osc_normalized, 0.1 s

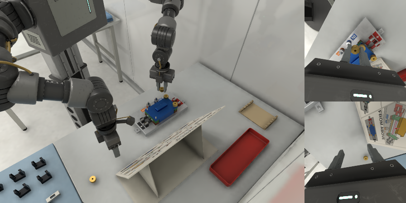R 521 -300 122, 0 0 -100, 87 -49 0, 71. L 516 85 115, 0 0 -100, 99 17 0, 24. Base. Camera 873 -543 797, -38 57 -73, 85 53 -2

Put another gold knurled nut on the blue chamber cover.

[0.000, 0.000, 0.000, 0.000, 0.000, 0.000, -0.29, -0.015, -0.144, -0.002, 0.002, 0.002, 0.159, 1.00, 0.000, 0.000, 0.000]
